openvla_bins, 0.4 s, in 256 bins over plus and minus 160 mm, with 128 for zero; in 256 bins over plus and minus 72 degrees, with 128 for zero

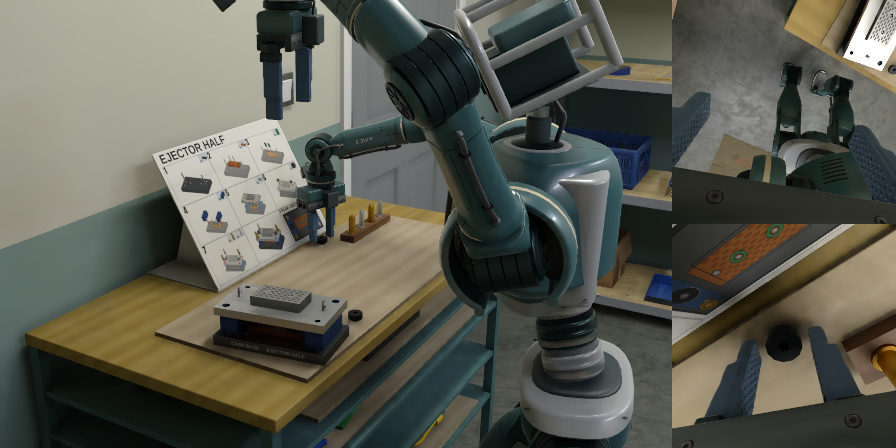R -34 24 1951, 0 94 33, 77 -21 60, 39. L -62 -164 1103, 0 94 34, 27 -33 91, 110. Base. Camera 713, 0 -94 -34

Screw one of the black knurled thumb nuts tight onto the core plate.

128 133 130 128 128 128 91 128 128 128 128 128 128 255 128 128 128
